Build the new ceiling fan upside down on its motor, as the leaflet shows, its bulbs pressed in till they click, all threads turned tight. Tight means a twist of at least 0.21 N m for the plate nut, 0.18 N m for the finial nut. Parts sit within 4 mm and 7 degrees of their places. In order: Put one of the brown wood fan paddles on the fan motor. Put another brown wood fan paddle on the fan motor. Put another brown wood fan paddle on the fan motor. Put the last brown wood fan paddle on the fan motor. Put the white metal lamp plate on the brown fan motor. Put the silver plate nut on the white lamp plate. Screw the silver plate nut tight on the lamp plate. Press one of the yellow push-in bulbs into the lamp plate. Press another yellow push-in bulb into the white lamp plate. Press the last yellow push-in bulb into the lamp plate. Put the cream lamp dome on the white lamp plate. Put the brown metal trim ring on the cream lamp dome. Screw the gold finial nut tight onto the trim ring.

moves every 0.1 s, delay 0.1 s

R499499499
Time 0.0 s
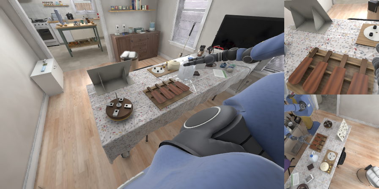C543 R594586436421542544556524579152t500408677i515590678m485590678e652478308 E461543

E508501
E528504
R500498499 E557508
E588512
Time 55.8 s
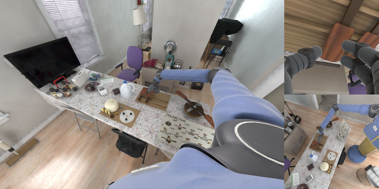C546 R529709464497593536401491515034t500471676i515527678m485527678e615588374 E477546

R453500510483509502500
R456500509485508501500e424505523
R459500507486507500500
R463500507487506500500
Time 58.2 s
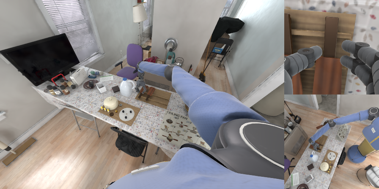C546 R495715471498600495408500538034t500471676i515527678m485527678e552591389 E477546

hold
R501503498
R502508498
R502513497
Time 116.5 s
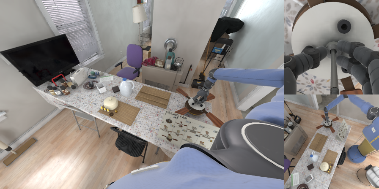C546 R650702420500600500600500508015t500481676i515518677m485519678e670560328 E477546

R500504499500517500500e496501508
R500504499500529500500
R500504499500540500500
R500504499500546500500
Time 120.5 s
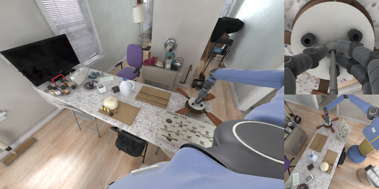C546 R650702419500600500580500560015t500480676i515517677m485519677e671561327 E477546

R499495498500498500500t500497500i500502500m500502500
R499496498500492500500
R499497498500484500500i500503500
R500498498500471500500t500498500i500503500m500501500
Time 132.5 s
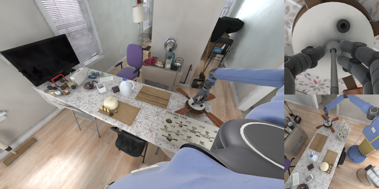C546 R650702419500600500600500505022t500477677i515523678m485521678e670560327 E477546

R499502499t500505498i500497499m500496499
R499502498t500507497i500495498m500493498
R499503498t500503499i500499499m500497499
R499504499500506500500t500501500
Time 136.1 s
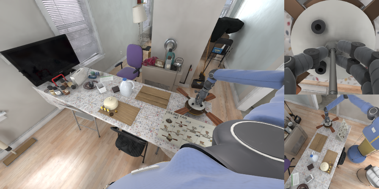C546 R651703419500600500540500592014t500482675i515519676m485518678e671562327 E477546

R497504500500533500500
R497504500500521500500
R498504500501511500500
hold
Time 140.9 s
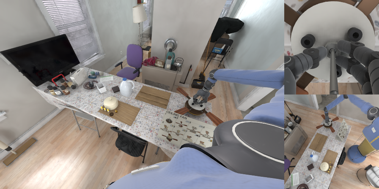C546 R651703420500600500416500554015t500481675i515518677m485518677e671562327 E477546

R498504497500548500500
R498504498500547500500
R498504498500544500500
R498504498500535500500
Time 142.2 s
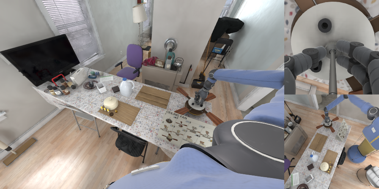C546 R651703419500600500509500600018t500479676i515517677m485521678e671562327 E477546

R499494498t500497500i500503500m500504500
R499495498m500503500
Rt500498500i500504500
R499502499t500498500i500504501
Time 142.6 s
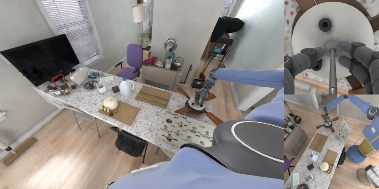C546 R650702419500600500509500600023t500476676i515520677m485524678e671561326 E477546

R499506499
R499508499i500502501
R500506499t500503501i500497501m500496500
R499503499t500509500i500496500m500500501
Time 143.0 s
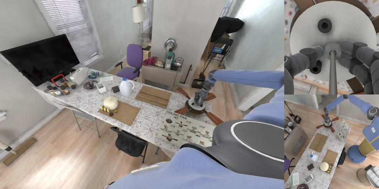C546 R650705419500600500509500600026t500475676i515524678m485522677e670562327 E477546

Rt500499500i500495500m500502501
Rt500506498i500495498m500496499
R499501499500501500500t500518492i500484494m500485495
Rt500531485i500476490m500477490
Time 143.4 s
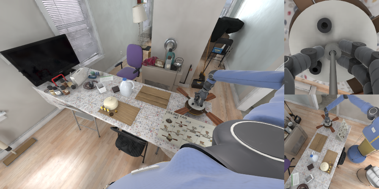C546 R651705419500600500509500600022t500476677i515521678m485520678e670563327 E477546

R499500498500502500500t500533483i500475489m500475489
R499500499500507500500t500533483i500475489m500475489
R499499499500512500500
R498499499500515500500
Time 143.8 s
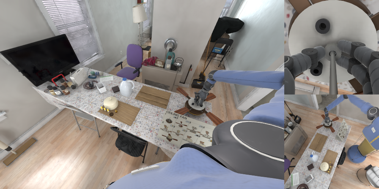C546 R650705419500600500517500599019t500478676i515519677m485520677e670563327 E477546

R499499499500516500500i500476490
R499499499500516500500
R499499499500515500500
R499499499500510500500m500472489
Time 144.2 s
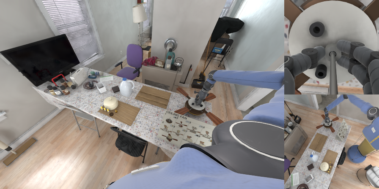C546 R650706419500600500538500593019t500478676i515518677m485521677e670563327 E477546

hold
hold
Rt500525489i500484494m500478492
R500499498500500500500t500509497i500494498m500492498
R500499498500496501500t500499500i500501500m500501500
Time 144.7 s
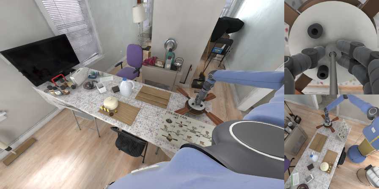C546 R650705419500600500542500591019t500478676i515518677m485521677e670563327 E477546

R500499498499491501500t500498500i500502500m500502500
R501499498499484500500m500501500
R500500498500479500500e497500505
R499499498500481500500
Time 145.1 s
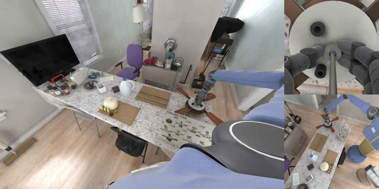C546 R650705419500600500529500596024t500475676i515521677m485523677e670563327 E477546

R499499498500487500500t500498501i500501501m500498501
R499500499500493500500t500504499i500497499m500498500
Rt500517494i500486496m500488496
R498500498500500500500t500529487i500477491m500480492
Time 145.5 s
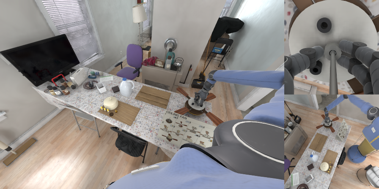C546 R651705419500600500509500600024t500475676i515522678m485521678e670562327 E477546

Rt500532484i500474489m500477490
R499499499t500532484i500473489m500476490
R499499499499502500500i500474489
R499499499499507500500
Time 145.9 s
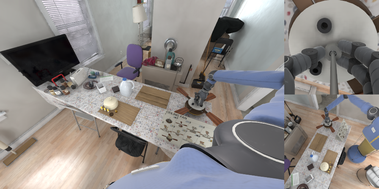C546 R650706419500600501510499600019t500478675i515520677m485520677e670562327 E477546

R498499499500512500500
R498499499500515500500
R499499499500516500500
R499499499500516500500i500476490m500474489
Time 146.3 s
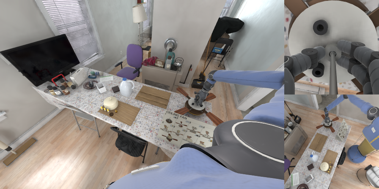C546 R650706419500600500525500597019t500478675i515519677m485520677e670562327 E477546

R499499499500515500500
R499499499500510500500
hold
Ri500479491
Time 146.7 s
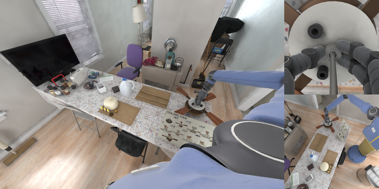C546 R650706419500600500542499591019t500478675i515517677m485522677e670562327 E477546

hold
Rt500524489i500484493m500479492
Rt500508497i500494498m500492498
R501497498t500499500i500501500m500501500
R501493498499500501500t500499500i500501500m500501500
R501488498i500501500
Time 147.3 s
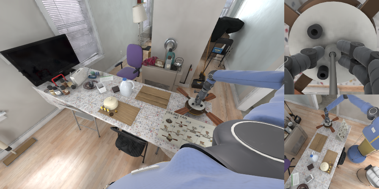C546 R650705419500600500543500590023t500476676i515519677m485524678e670562327 E477546

R500488498500499500500
R499492498501500500500
R499496498500506500500i500503500
R499498499500513500500t500499501i500504501m500501501
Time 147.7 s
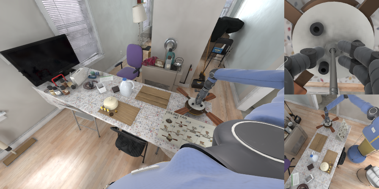C546 R650702419500600500543500590023t500476675i515519677m485523677e671561326 E477546

R499499500500522500500i500504501
R499498499500529499500t500498501
R499498499500526499500i500502500
R499498498500517500500t500504500i500496500m500495500
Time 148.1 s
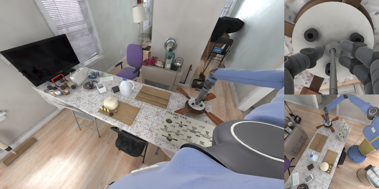C546 R650702419500600500572500570027t500475676i515523678m485525678e671562326 E477546

R499500498500508500500i500495500m500494500
R499501499500501500500t500505500
R499502499t500502499m500497499
R499502499t500505499i500497499m500496499
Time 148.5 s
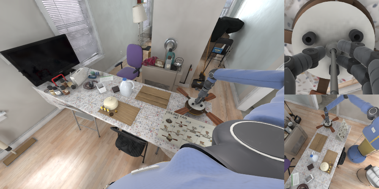C546 R650703419500600500579500562019t500479676i515519678m485520678e671562326 E477546

R499503499500500500500m500496499
R499503499500499500500i500497499
R499504498500493500500
R499504498500484500500
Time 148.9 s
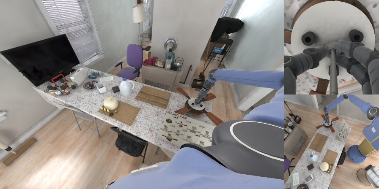C546 R650703419500600500578500563016t500480676i515518677m485519678e671562327 E477546

R500504498500471501500
R500504498500460501500
R500504498500454501500
R500504499500452500500e496501507
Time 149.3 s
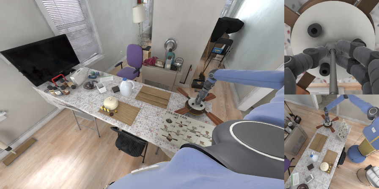C546 R651703419500600500540500591016t500480676i515518677m485518677e671562327 E477546

R500504499500452500500
R500504499500452501500
R500504499500452501500
R500504499500452500500
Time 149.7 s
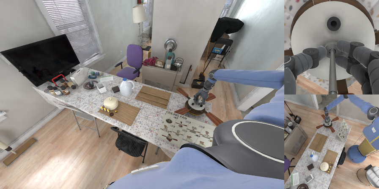C546 R651704419500600500470500596016t500480676i515518677m485518677e671562327 E477546

R500504499500452500500
R500504499500452500500
R500504499500452500500
R500504500500452500500
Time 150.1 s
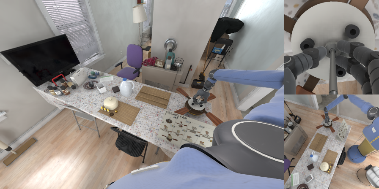C546 R651704420500600500415500553016t500480676i515518677m485518677e671562328 E477546

R499504500500452500500
R499504500500452500500
R499504500500452501500
R499504500500452501500e496500507
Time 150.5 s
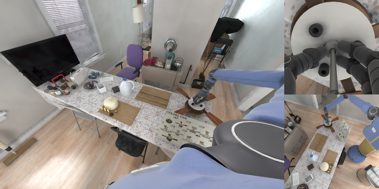C546 R651704420500600500401500484016t500480676i515519677m485518677e670562328 E477546

R499504500501452500500
R498503500501450500500
R498503499500451500500
R498504499500452500500
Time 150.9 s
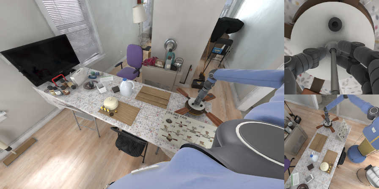C546 R651704420500600500436500423016t500480676i515519678m485518677e670561328 E477546

R498503499500452500500
R498503499501452500500
R498504499501451500500
R498503499500452500500
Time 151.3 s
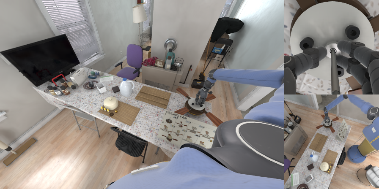C546 R651703420500600500502500400016t500480676i515519678m485518677e670562328 E477546

R498503499500452500500
R498504499501452500500
R499503498501452500500
R499503498501452501500
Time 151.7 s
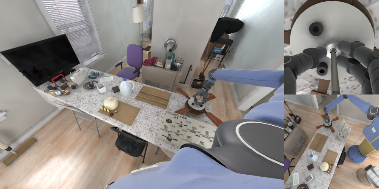C546 R650703420500600500567500426016t500480676i515519678m485518677e670562329 E477546

R499504499500453501500e497500505
R499503499500454500500e496499506
R498503499500459500500
R499504499500471500500
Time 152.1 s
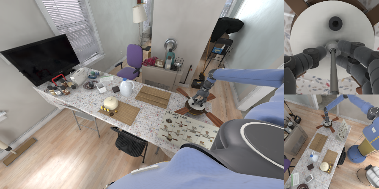C546 R650703420500600500597500477016t500480676i515519677m485518677e670560329 E477546

R499503499501483500500
hold
hold
R499503499500499501500
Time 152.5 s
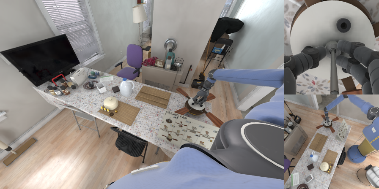C546 R650703420500600500600500505016t500480676i515519677m485518677e670560329 E477546

R499500500t500502500i500498500m500499500
R499497500500499500500t500499500i500501500m500501500
R499495499500498500500t500498500i500502500m500502500
R498495499501500500500t500498500i500503500m500502500
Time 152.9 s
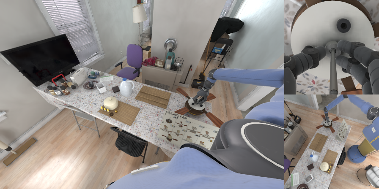C546 R650703419500600500600500506018t500479677i515520678m485519677e670560328 E477546

R499496499501507500500i500501500m500502500
R499497498500516500500t500498500i500501500m500502500
R499498498500529500500
R500498499500539499500i500501500
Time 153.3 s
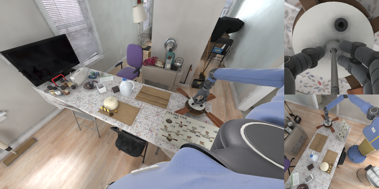C546 R650702419500600500599500489022t500477677i515521678m485521677e670560327 E477546

R500498500500544499500
R500499500500546500500m500501500
R500499500500547500500
R500498500500547500500
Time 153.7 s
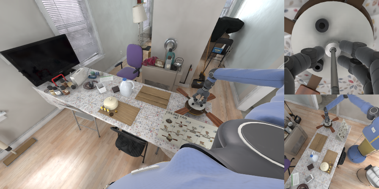C546 R650702420500600500571500429024t500476677i515522678m485522678e670560327 E477546

R500498499500547499500
R500498499500547499500
R500498498500547500500
R500498499500546500500e498500503
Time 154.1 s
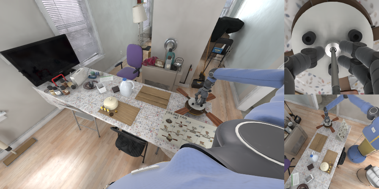C546 R650702420500600500507500400024t500476677i515522678m485522678e670561327 E477546

R501498498500547499500
R500498499500548499500
R501499498500547500500
R501499498500546500500
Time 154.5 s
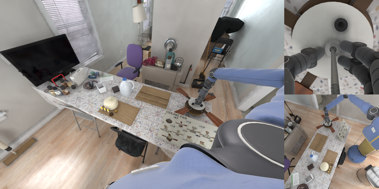C546 R651702420500600500440500420024t500476677i515522678m485522678e670560327 E477546

R500498498500547500500
R499498497500547499500
R499498497500547499500
R500498497500547500500
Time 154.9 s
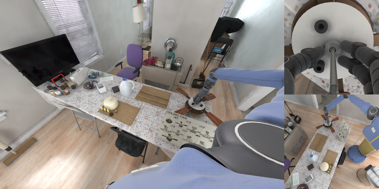C546 R651702420500600500402500479024t500476677i515522678m485522678e670561326 E477546

R500498498500547500500
R499498498500546500500e498500504
R498498498500547500500
R499497499500547500500
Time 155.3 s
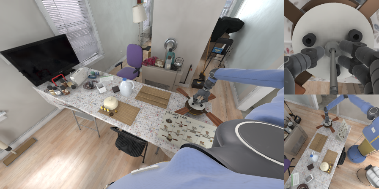C546 R651702419500600500412500548024t500476677i515522678m485522678e671561326 E477546

R499499497500547499500
R498498498500547499500
R498498498500547500500
R498498498500547500500
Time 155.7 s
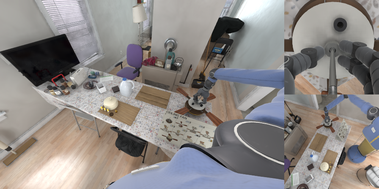C546 R651701419500600500466500594024t500476677i515522678m485522678e671561326 E477546

R499498498500546500500
R498499499500546500500
R498498499500547500500
R498498499500545499500
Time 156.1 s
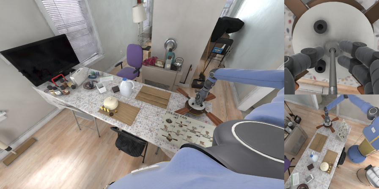C546 R650702419500600500536500593024t500476677i515522678m485522678e671561326 E477546

R499498499500537499500e497500505
R499498499500527500500t500501500
R499499500501515500500t500504500i500496500m500496500
R500502498500504500500
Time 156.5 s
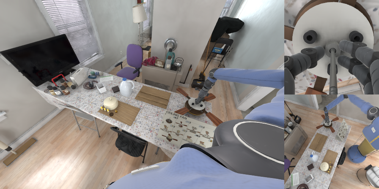C546 R650702419500600500576500565023t500477677i515522678m485522678e671561326 E477546

R500502498
R499501498t500505498i500497499m500497499
R499502498
R499503499500501500500i500497499
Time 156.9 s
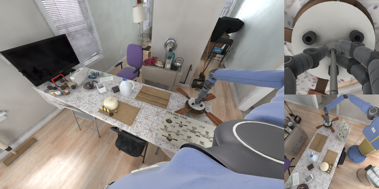C546 R650703419500600500577500564016t500481676i515519678m485519677e671561327 E477546

R499503499500496500500
R500504498500487500500m500497500
R500504498500476500500
R500503498500464500500m500498500
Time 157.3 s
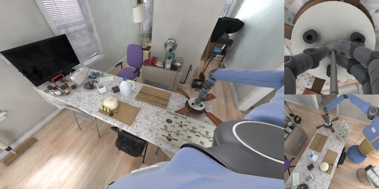C546 R650703419500600500571500570016t500481676i515519677m485519677e671562327 E477546

R500503498500456501500
R500503498500453501500
R500503499500452500500
R501503499500452500500
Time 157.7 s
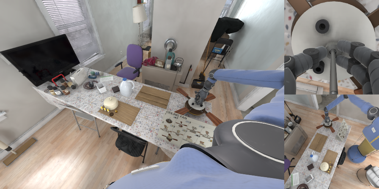C546 R651703419500600500510500600016t500481676i515519677m485519677e671562327 E477546

R501503499500452501500
R500503499500452501500
R500503500500452500500
R500503500500452500500e496501507
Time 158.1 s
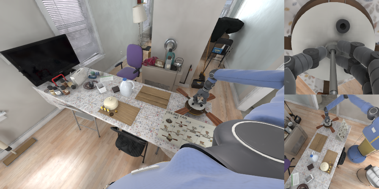C546 R651703419500600500442500582016t500480676i515518677m485518677e671562327 E477546

R500503500500452500500
R500503500500452500500
R500503500500451500500
R499503501500451501500
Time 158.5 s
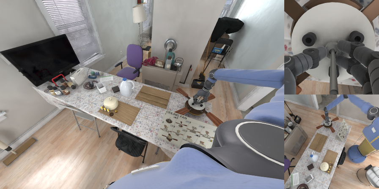C546 R651703420500600500403500524016t500480676i515519677m485518677e670561328 E477546

R499503501500452501500
R499503500501453500500
R498503500501452500500
R498503500500452500500
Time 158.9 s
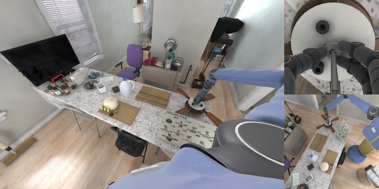C546 R651703420500600500411500454016t500481675i515519677m485519677e670561328 E477546

R498503500500452500500
R497503500500452500500e496500506
R497503500500451500500
R497503500500451500500
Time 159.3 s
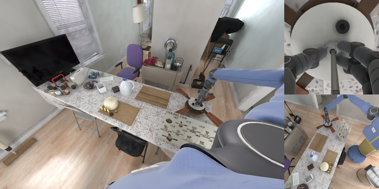C546 R651703420500600500463500407016t500481675i515519677m485519677e670561328 E477546

R497503499500452501500
R497503499501452501500
R497503498501452500500
R498503498500452500500
